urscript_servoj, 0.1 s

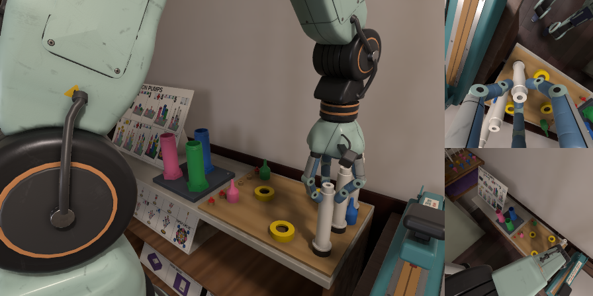R joints 3 15 121 1 36 -109, 390 -22 155, 0 1 -100, -25 97 1, 25, tips 0 -19 147, 19 11 147, -18 10 147. Torso joints 284. Base. Camera -22 -268 448, 52 75 -40, 81 -59 -5
servoj([0.0577, 0.2627, 2.1153, 0.0215, 0.6360, -1.8967])
rq_move(210)
set_thumb([0.000, -0.019, 0.147])
set_index([0.019, 0.011, 0.147])
set_middle([-0.018, 0.010, 0.147])
set_torso([0.284])
set_base([0.000, 0.000, 0.0000])

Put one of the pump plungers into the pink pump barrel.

rq_move(242)
set_thumb([0.000, -0.004, 0.139])
set_index([0.000, 0.000, 0.136])
set_middle([0.002, -0.001, 0.136])
